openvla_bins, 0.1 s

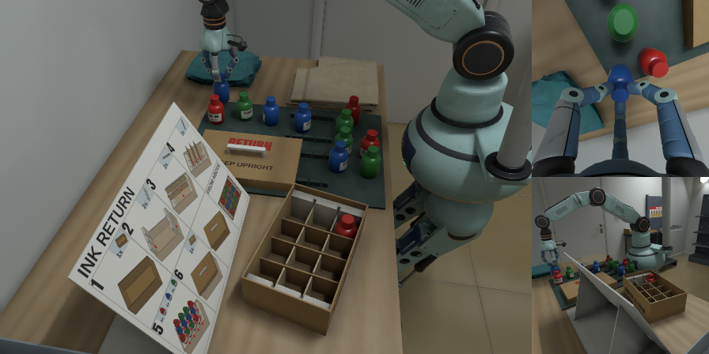R -135 -296 1191, 1 72 69, -90 31 -31, 21, tips 0 -20 146, 16 9 146, -16 9 146. Base. Camera 732, -1 -72 -69

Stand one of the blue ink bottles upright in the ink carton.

132 123 110 128 129 129 12 128 129 128 127 127 128 129 128 128 128 128 128
